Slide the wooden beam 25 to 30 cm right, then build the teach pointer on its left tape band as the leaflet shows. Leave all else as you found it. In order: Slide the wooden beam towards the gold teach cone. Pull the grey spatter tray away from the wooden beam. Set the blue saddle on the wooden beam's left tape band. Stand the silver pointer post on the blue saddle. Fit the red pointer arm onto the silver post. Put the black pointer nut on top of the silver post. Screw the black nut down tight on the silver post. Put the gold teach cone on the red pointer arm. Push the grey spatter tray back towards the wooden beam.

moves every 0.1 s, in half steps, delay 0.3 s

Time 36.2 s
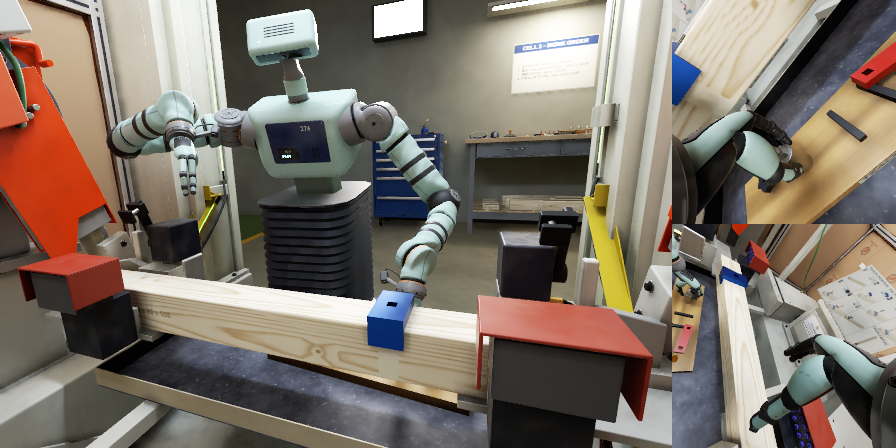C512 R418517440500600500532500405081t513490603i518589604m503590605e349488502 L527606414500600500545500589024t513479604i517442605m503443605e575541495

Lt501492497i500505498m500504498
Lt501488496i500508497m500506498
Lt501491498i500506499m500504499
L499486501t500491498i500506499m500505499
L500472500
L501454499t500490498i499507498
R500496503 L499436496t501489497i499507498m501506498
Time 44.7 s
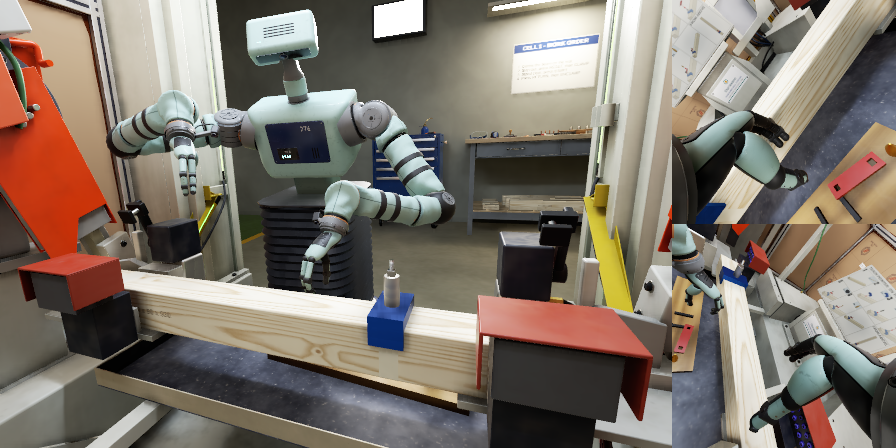C512 R418517440500600500532500405081t513490603i518589604m503590605e349488502 L483576427501600500555499584046t513490604i518431605m504431606e562544479

L487592519e479512513
L497568509
L500540503500500500500
L503518500
L501506499
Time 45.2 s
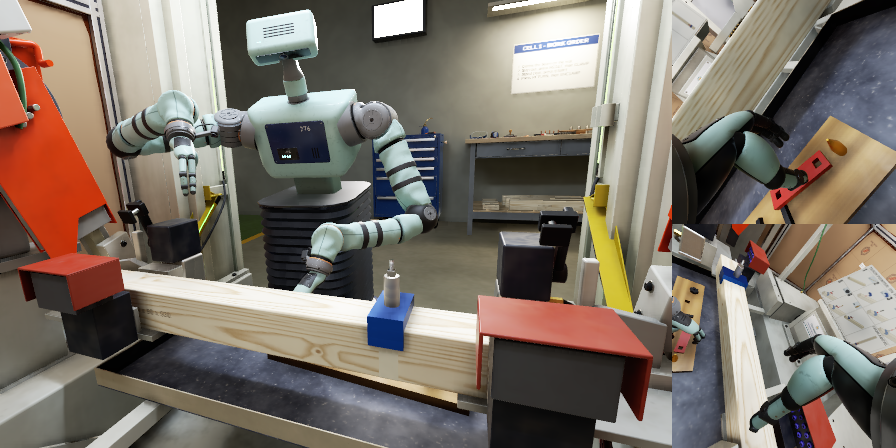C512 R418517440500600500532500405081t513490603i518589604m503590605e349488502 L475602437501600500556500583046t513490604i518431605m504431606e556549487

hold
hold
hold
hold
hold
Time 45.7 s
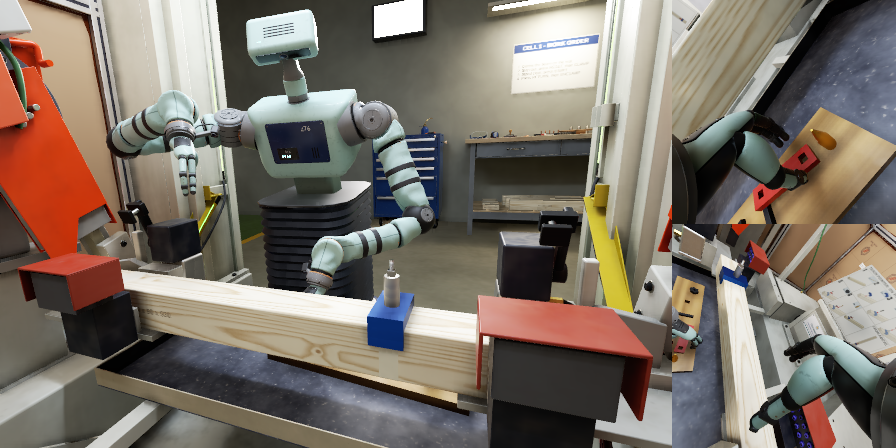C512 R418517440500600500532500405081t513490603i518589604m503590605e349488502 L475607437501600500556500583046t513490604i518431605m504431606e555549487

L503498500
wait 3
L501510501494502494500i500501500
L503524503491502489500t500496500i500503500m500503500
L501528504493500490500t500495500i500502500m500502499
L500526503496500496500t500488499i500506500m500504499
